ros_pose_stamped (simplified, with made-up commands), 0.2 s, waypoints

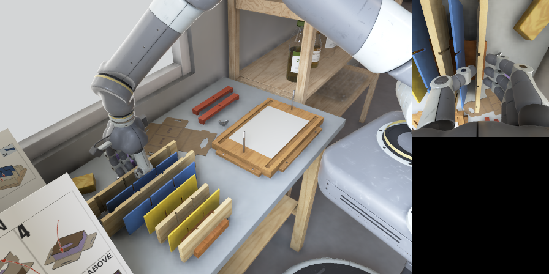R 541 428 74, 9 3 -100, 96 27 10, 16, tips 0 -21 176, 30 19 178, 0 19 178, -30 19 178. Camera -114 569 675, 67 -39 -62, -55 -84 -6
pose: {position: {x: 0.5411, y: 0.4276, z: 0.0740}, orientation: {x: 0.604, y: 0.795, z: 0.038, w: 0.029}}
gripper: {position: 0.0162}
thumb: {thumb_x: 0.0000, thumb_y: -0.0208, thumb_z: 0.1757}
index: {index_x: 0.0303, index_y: 0.0187, index_z: 0.1781}
middle: {middle_x: 0.0000, middle_y: 0.0187, middle_z: 0.1781}
ring: {ring_x: -0.0303, ring_y: 0.0187, ring_z: 0.1781}

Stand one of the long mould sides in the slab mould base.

pose: {position: {x: 0.5409, y: 0.4273, z: 0.0738}, orientation: {x: 0.604, y: 0.795, z: 0.038, w: 0.029}}
gripper: {position: 0.0095}
thumb: {thumb_x: 0.0000, thumb_y: -0.0158, thumb_z: 0.1757}
index: {index_x: 0.0303, index_y: 0.0137, index_z: 0.1781}
middle: {middle_x: 0.0000, middle_y: 0.0137, middle_z: 0.1781}
ring: {ring_x: -0.0303, ring_y: 0.0137, ring_z: 0.1781}
